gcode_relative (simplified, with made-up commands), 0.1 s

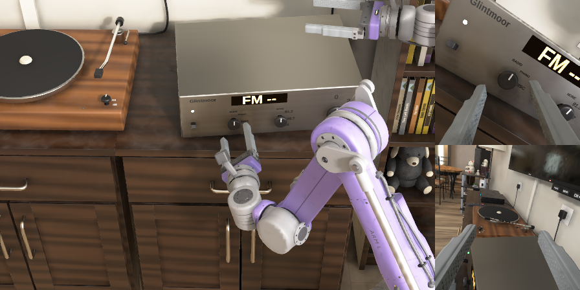R 465 -117 324, 86 50 -7, 51 -86 9, 80. L 525 60 51, 78 -62 -7, -46 -65 60, 54. Camera -358 914 1178, 54 -49 -69, -68 -73 -2

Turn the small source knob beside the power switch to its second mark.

T2 G91 G1 X6.7 Y-5.7 Z-0.6 A-0.8 B0.3 C0.0 S54.4
